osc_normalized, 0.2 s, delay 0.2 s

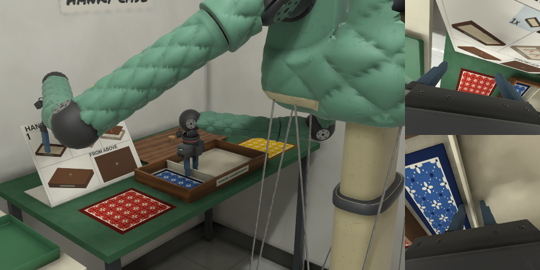R 574 -61 28, 0 0 -100, -7 -100 0, 34. L 815 343 207, 0 0 -100, 0 -100 0, 110. Base. Camera -465 1204 726, 58 -75 -32, -79 -61 -1

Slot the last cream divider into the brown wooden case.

[-0.002, -0.036, 0.190, 0.000, 0.000, 0.000, 0.38, 0.000, 0.000, 0.000, 0.000, 0.000, 0.000, -1.00, 0.000, 0.000, 0.000]
